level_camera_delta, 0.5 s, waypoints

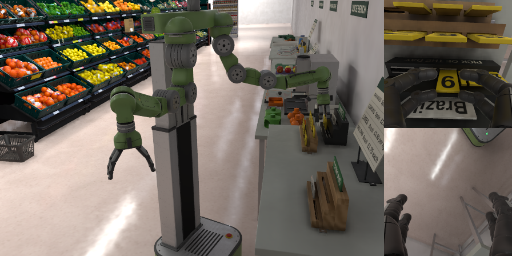R -237 535 1071, 0 100 0, 95 0 31, 126, tips 18 -74 147, 18 74 147, -18 74 147, -18 -74 147. L 719 641 1832, 9 100 -3, 23 1 97, 31, tips 18 23 131, 18 -23 130, -18 -24 131, -18 24 131. Base. Camera 1601, -2 34 94, 100 4 0

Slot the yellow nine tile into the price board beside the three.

R500500500 L500509500500500499501t500500500i500500500m500510495r500490496 B500500500
